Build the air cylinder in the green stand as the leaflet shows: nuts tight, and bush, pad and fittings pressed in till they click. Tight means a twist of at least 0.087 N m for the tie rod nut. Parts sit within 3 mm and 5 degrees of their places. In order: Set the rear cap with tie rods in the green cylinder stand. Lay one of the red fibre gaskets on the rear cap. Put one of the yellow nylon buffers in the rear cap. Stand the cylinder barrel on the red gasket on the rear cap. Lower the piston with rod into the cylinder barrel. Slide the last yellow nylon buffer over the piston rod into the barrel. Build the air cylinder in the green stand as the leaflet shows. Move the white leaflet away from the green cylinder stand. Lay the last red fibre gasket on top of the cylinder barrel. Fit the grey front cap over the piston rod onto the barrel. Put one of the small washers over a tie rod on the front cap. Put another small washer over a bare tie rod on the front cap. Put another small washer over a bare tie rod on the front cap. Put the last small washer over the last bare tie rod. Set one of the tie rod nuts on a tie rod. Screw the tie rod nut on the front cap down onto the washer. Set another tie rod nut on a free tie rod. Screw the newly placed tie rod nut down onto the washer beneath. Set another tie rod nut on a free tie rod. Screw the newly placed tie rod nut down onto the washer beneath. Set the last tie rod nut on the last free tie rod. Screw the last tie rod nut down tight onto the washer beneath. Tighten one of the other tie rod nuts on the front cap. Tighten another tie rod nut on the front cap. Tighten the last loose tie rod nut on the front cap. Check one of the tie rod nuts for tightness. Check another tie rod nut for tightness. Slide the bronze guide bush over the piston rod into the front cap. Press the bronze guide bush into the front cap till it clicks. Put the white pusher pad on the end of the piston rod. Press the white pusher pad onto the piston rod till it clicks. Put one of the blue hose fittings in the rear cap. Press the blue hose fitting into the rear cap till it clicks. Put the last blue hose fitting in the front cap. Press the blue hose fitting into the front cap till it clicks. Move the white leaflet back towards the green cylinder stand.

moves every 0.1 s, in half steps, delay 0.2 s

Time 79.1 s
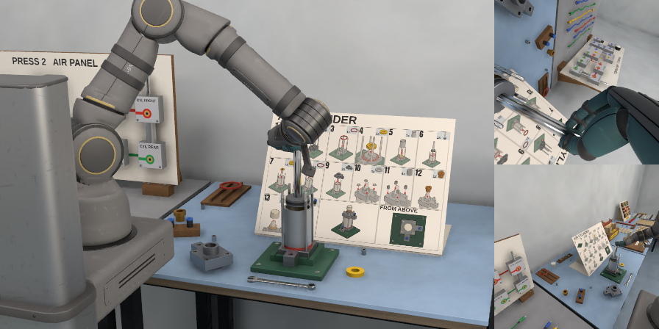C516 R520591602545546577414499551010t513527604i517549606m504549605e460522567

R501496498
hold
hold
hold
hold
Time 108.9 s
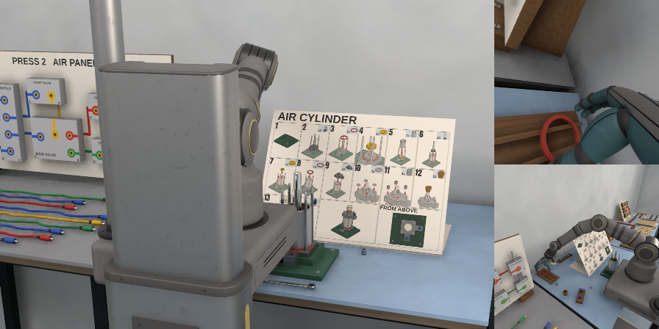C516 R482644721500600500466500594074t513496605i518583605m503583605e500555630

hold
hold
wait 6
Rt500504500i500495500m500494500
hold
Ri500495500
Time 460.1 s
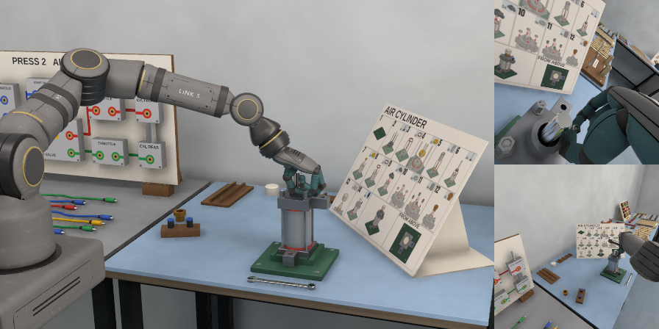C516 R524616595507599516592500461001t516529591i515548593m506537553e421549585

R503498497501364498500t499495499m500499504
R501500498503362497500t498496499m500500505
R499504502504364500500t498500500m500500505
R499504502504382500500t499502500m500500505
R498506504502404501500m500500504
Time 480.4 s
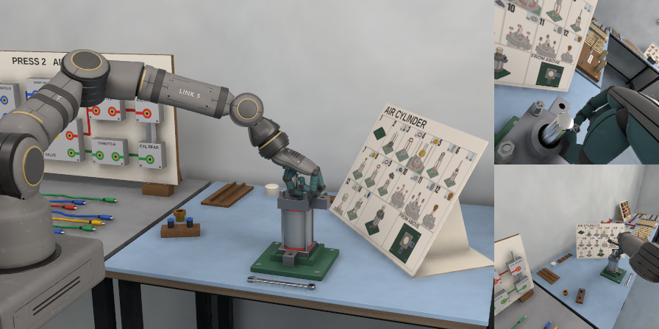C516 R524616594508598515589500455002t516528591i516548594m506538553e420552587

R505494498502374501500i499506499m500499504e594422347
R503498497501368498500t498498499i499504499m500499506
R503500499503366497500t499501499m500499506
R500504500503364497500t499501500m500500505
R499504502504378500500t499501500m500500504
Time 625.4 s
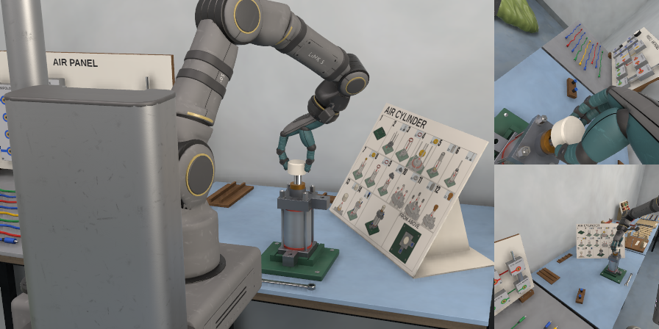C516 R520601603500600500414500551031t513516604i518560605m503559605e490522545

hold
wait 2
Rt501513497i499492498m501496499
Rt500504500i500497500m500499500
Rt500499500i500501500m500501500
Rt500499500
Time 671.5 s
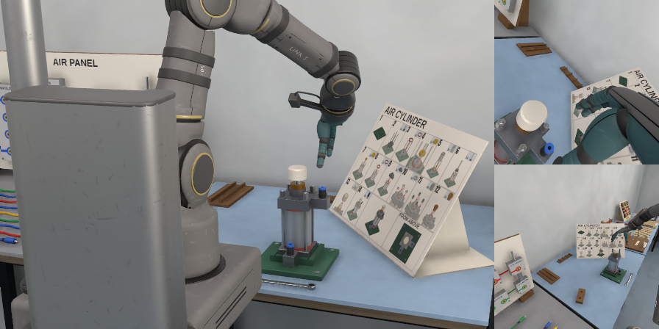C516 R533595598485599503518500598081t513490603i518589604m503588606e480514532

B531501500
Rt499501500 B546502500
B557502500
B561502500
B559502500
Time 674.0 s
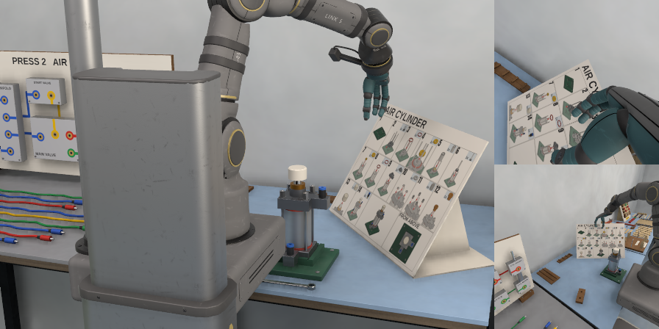C516 R566581637488599500553507584049t513510605i518571605m503571605e494516573

R593484507489548500500t500503500i500495500m500497500
R593488507489548500500t500496500i500499500
R593492505489548500500m500498500
R592500505490546502500
R581512504492540503500
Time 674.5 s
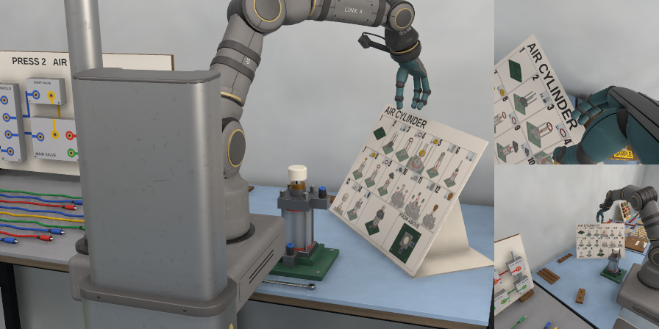C516 R583578638487599496577513563043t513513605i517567605m503569605e502523586

R566522504493534501500
R540520504496522500500
hold
R504502502
hold
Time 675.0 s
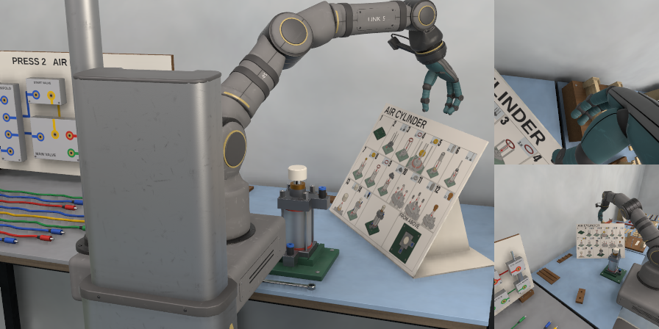C516 R600581639484598493591518536046t513510604i518568605m503568605e515537594

hold
R497516492500508500500
R489532484500514500500
R484544482500516500500
R480542487
R480538491
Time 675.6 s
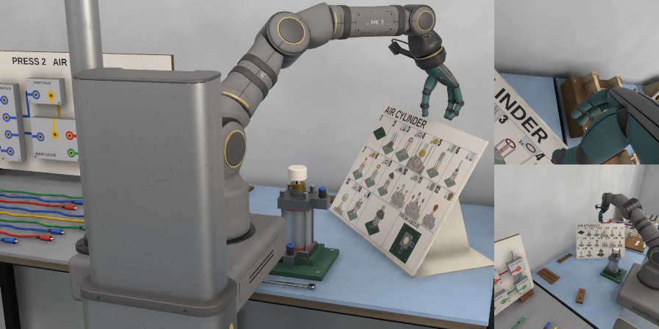C516 R599584638483598495593518531046t513510604i518568605m503568605e513537595

R481532494
R486522496
hold
hold
hold
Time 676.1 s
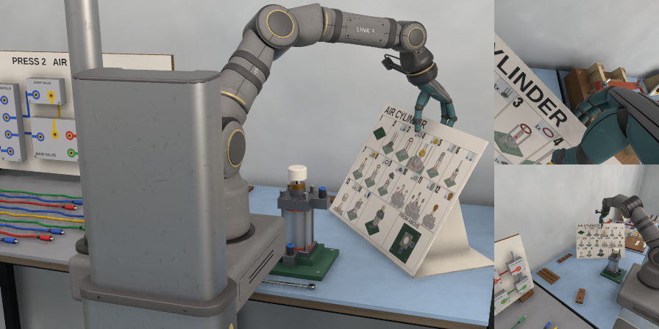C516 R595591636483598495594517529046t513510604i518568605m503568605e508534595

Rt500503500i500497500m500497500
Rt500505500i500495500m500495500
Rm500495500
Rt500505500i500495500m500495500
Rt500504500i500495500m500495500
Rt500504500i500495500m500495500
Rt500504500i500495500m500495500
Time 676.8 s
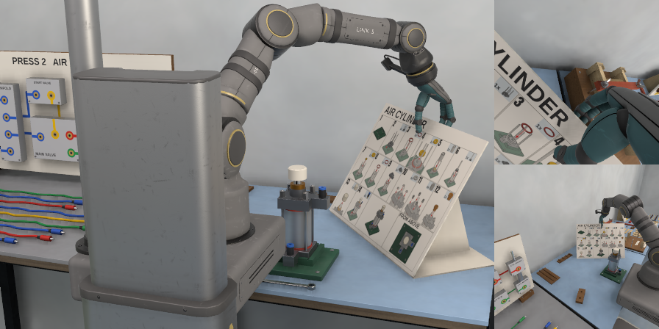C516 R595592636483598495594517529036t513515604i517563605m503563605e508534595

Rt500504500i500495500m500495500
Rt500504500i500495500m500495500
Rt500504500i500495500m500495500
Rt500505500i500495500m500495500
Rt500505500i500495500m500495500
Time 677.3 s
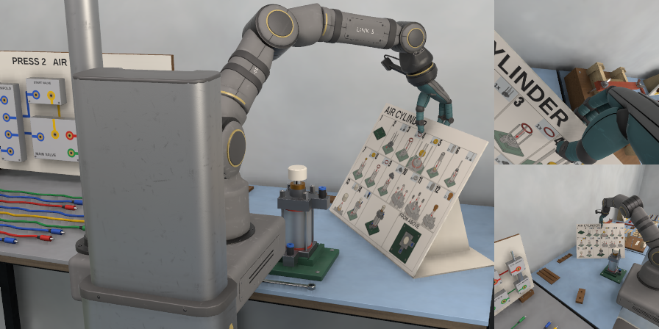C516 R595592636483598495594517529023t513520605i517556605m504556605e508534595

Rt500505500i500495500m500495500
Rt500505500i500495500m500495500
Rt500505500i500494500m500495500
Rt500505500i500494500m500495500
Rt500501500
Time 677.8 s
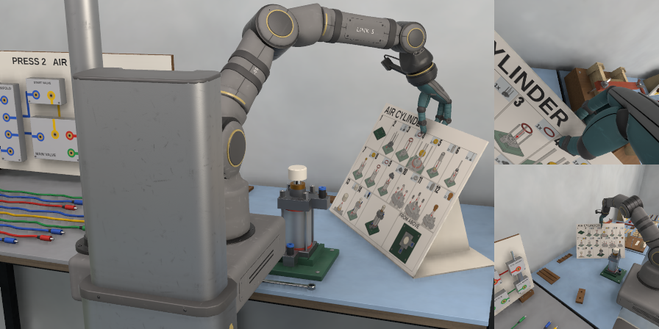C516 R595592636483598495594517529009t513527605i517549606m504548605e508534595

Rt501510496i500494497m500498498
Rt502523490i499487492m500495496
Rt505534480i498480487m501491493
Rt505533479i498479486m501489493
Rt505532480i498477486m500488493
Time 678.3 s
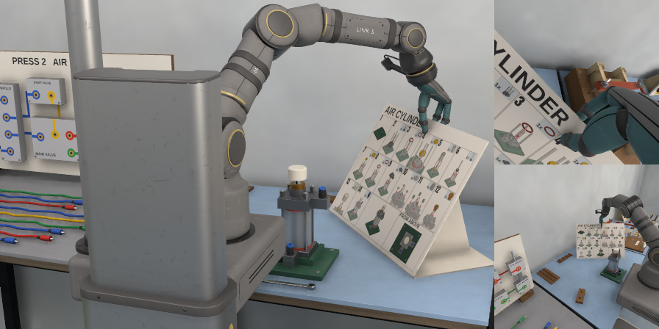C516 R595592636483598495594518529000t513532604i518543605m503544604e508534595

Rt504530482
Rm501487493
hold
hold
R483492495
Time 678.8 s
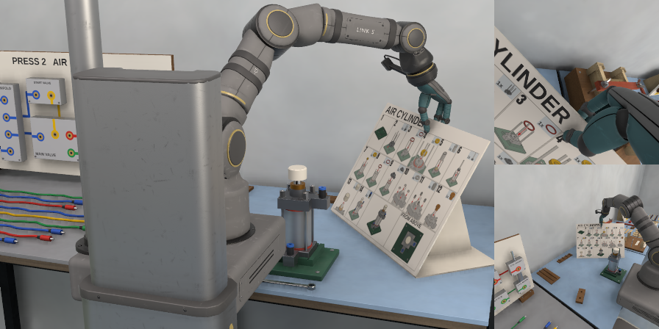C516 R595592636483598495594517529000t513534603i518543605m504544604e508534595

R467482490e466476494
R452476486
R450474485
R451476483
R451476483
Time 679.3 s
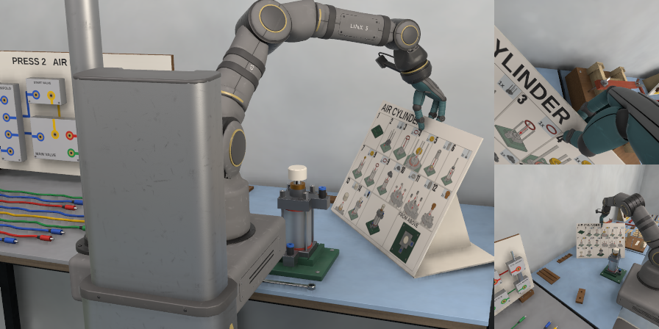C516 R592590635483598495594517529000t513534603i517543604m503544604e503530594

R454476485
R459470489
R475460493
R486450496
R490452502500492500500
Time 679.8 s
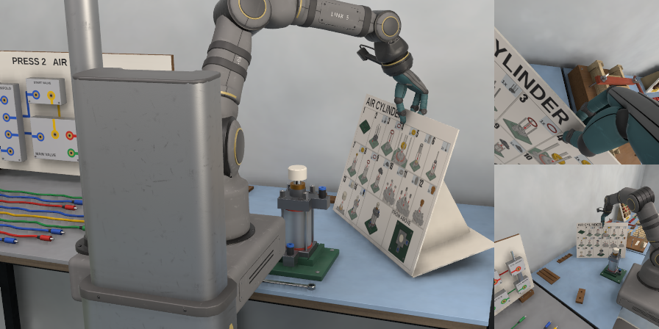C516 R581585631484599495594517529000t513534603i517543604m503543604e494523589

R486458507500484500500
R476472509500474500500
R472484510500468500500
R467492510499464502500
R467494512499462502500
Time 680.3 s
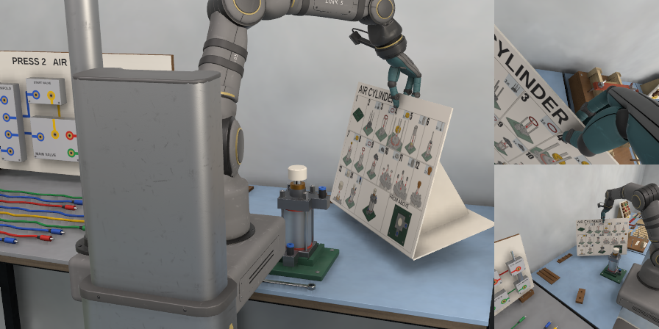C516 R577576631484599494593517534000t513534603i517543604m503542604e492520585

R467496512499464502500
R468496513500464500500
R468496513500464500500
R468498513500464500500
R467498512502464501500
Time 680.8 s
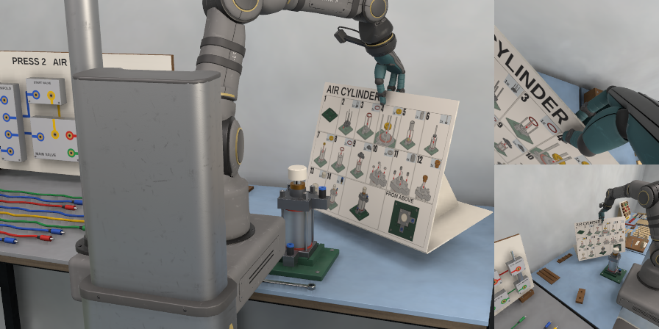C516 R570575634486598489579517559000t513533603i517543604m503542604e491517579

R467500512502464501500
R467500510499464502500
R467500512499464502500
R467502512499464502500
R468502513500464500500
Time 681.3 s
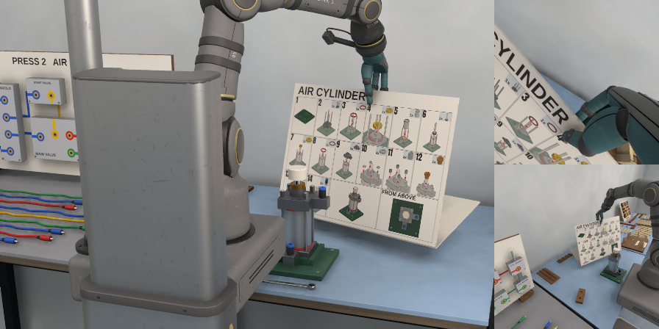C516 R562575636490599487560517578000t513533603i517543604m503542604e490516575

R472508510500466500500
R476514509500472500500
R484522506500482500500
R492528503
R498532499
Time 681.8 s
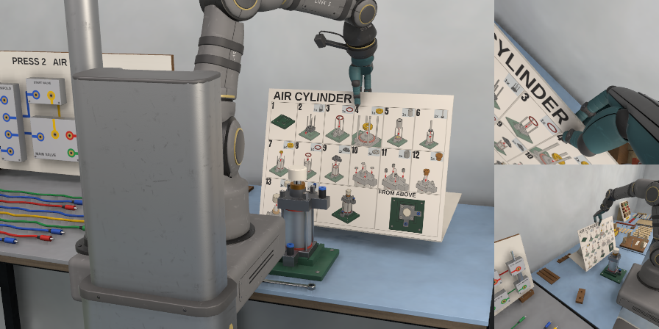C516 R556577638494598484538517591000t513533603i517543604m503542604e490515574

R502532501
R503530508
R507524518
R510520528t503531482m502489493
R514514534
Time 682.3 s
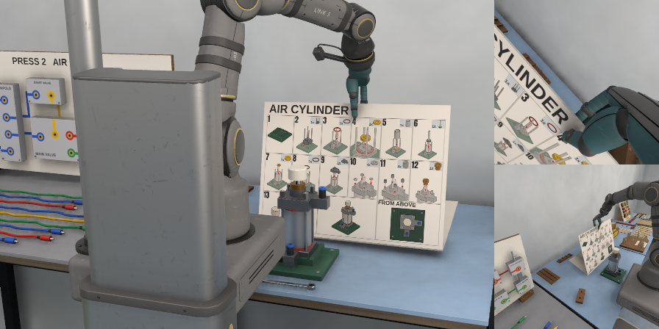C516 R555583639494599484535517592000t513533603i517543604m503542604e491516575

R516514539
R516516539
R514516539
R514516534
R512514529
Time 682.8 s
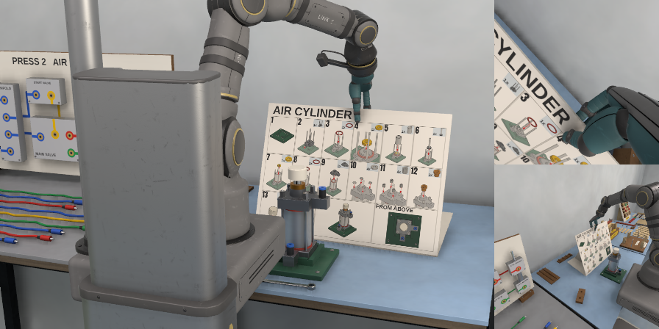C516 R558587646494598484535518592000t513533603i517543604m502542604e494519582

R510514526t503531481m502488492e508518527
R509514524e506516527
R508512523
R507508514
R503504508
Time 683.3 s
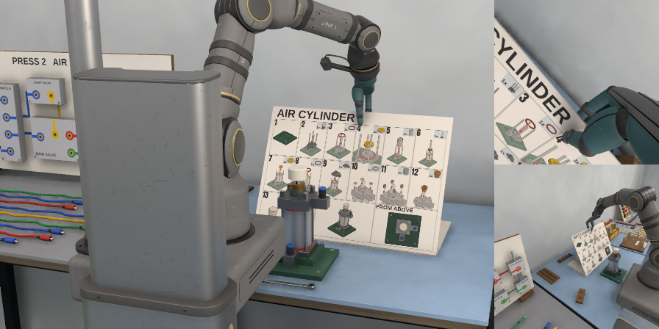C516 R560590652494598483535518592000t513533603i517543604m503543604e496523589

hold
hold
R501502498t502524488i499482490m499491494
Rt500508497i500494497m500497498
Rt500499500i500501500m501500500
Rt500499500i500501500m502501500
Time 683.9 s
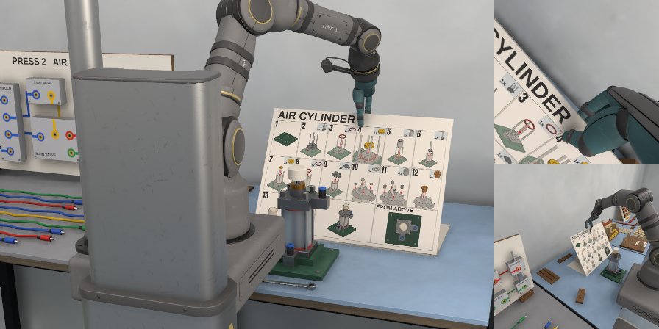C516 R561592655494598483535518592000t513534603i517543604m505543604e497525591

Rt500498500i500501500m500501500
Rt500498500i500502500m500502500
Rt500494500i500506500m501506500
Rt500487500i500513500m500513500
Rt500484501i500516501m499516501
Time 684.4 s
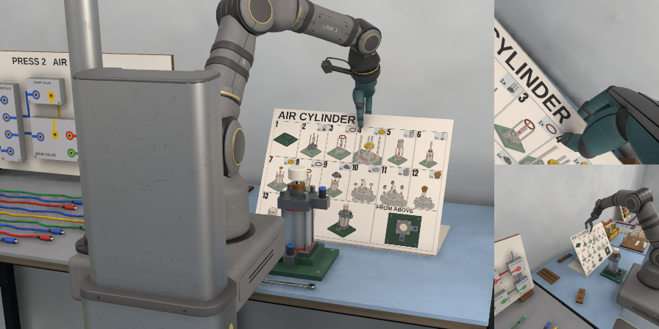C516 R561592655494598484535517592002t513531603i518546605m505546605e497525591

Rt500489501
Ri500507500
hold
Rt500499500
hold
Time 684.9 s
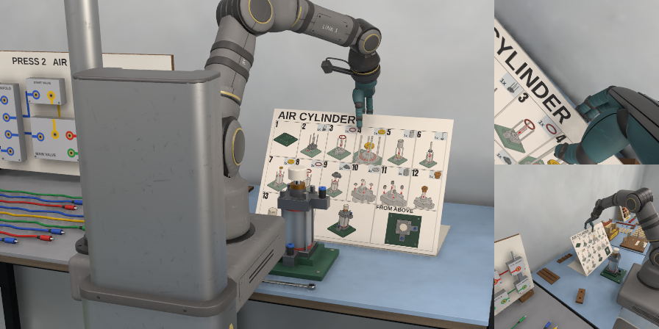C516 R561592655494598484535517592034t513516604i518563606m504562605e497525591

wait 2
R504480511t500497500i500502500m500503500
R508460521
R512444529t500498500i500502500
R512440529
R509432519
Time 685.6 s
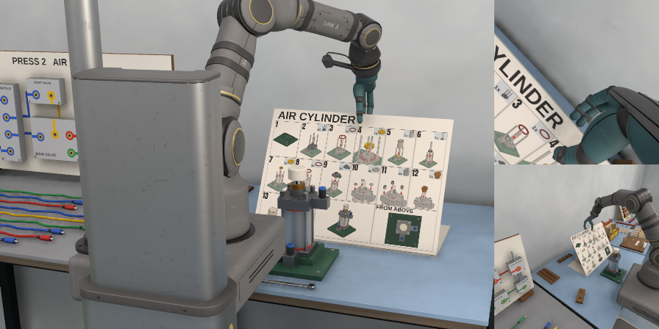C516 R562588657494598484535517592040t513513604i518565605m504565606e497525591

R503422503
R490422467
R476432435
R466450407
R461464398
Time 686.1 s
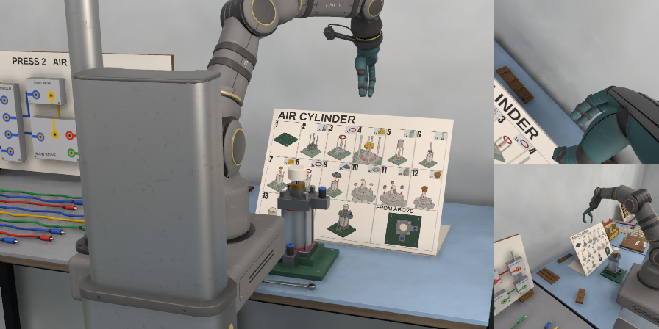C516 R562573657494598484535517592040t513513604i518566605m504566606e498526591

R465478409
R474486430
R485492459
hold
hold
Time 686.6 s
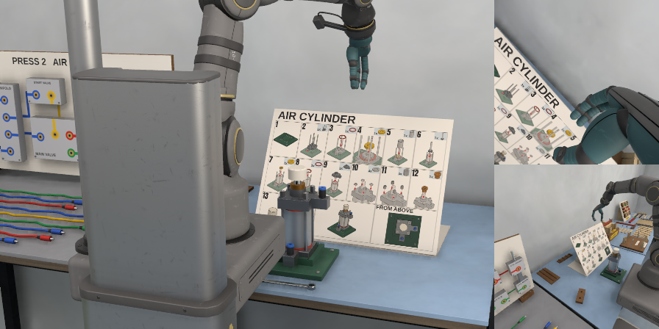C516 R555566638494599484535517592040t513513604i518566605m504566606e490515573

hold
hold
hold
hold
hold
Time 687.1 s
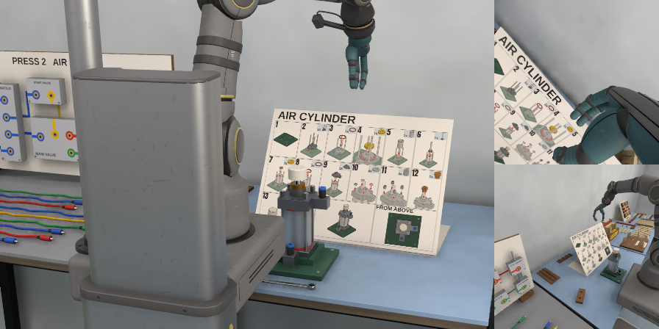C516 R554566637494599484535517592040t513513604i518566605m504566606e489514571

hold
hold
hold
hold
hold
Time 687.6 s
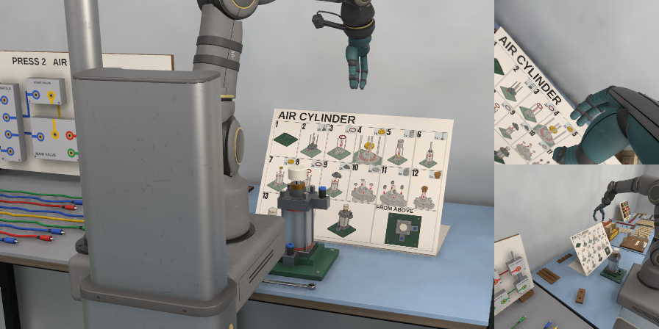C516 R554566637494598484535517592040t513513604i518566605m504566606e489514571

done
